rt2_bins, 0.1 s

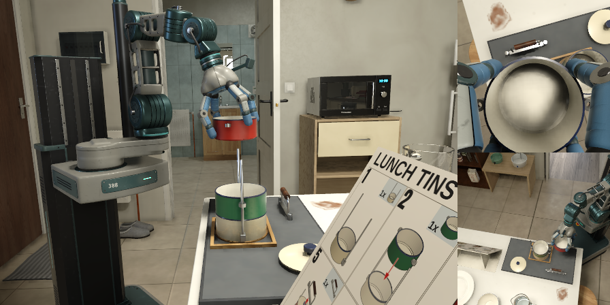R 445 220 256, 28 18 -94, -17 -96 -23, 120, tips 0 -69 158, 70 0 158, 0 70 158, -69 0 158. Camera 1129 -415 349, -73 66 -18, 67 74 -3

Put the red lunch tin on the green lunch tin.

0 140 118 134 129 128 135 88 128 128 128 128 128 128 128 128 128 128 128 128
